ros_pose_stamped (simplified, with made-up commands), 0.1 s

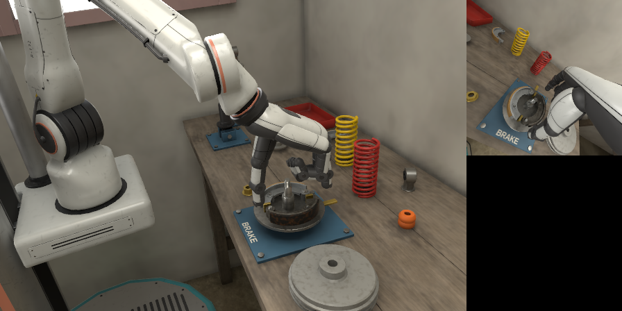R 433 -337 108, -1 1 -100, 99 -12 -1, 81, tips 21 -3 177, 21 136 178, 9 62 105, -14 57 94, -30 55 84. Base. Camera 138 -856 497, 29 84 -46, 92 -38 -11
pose: {position: {x: 0.4328, y: -0.3370, z: 0.1077}, orientation: {x: -0.747, y: -0.664, z: 0.001, w: 0.005}}
gripper: {position: 0.0806}
thumb: {thumb_x: 0.0213, thumb_y: -0.0032, thumb_z: 0.1767}
index: {index_x: 0.0215, index_y: 0.1359, index_z: 0.1778}
middle: {middle_x: 0.0090, middle_y: 0.0616, middle_z: 0.1053}
ring: {ring_x: -0.0142, ring_y: 0.0566, ring_z: 0.0938}
little: {little_x: -0.0301, little_y: 0.0553, little_z: 0.0845}
base: {forward: 0.0000, left: 0.0000, turn_left: 0.000}

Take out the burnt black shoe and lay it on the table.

pose: {position: {x: 0.4323, y: -0.3371, z: 0.0822}, orientation: {x: -0.747, y: -0.664, z: 0.000, w: 0.000}}
gripper: {position: 0.0805}
thumb: {thumb_x: 0.0214, thumb_y: -0.0031, thumb_z: 0.1768}
index: {index_x: 0.0215, index_y: 0.1361, index_z: 0.1778}
middle: {middle_x: 0.0083, middle_y: 0.0619, middle_z: 0.1053}
ring: {ring_x: -0.0143, ring_y: 0.0573, ring_z: 0.0931}
little: {little_x: -0.0304, little_y: 0.0554, little_z: 0.0845}
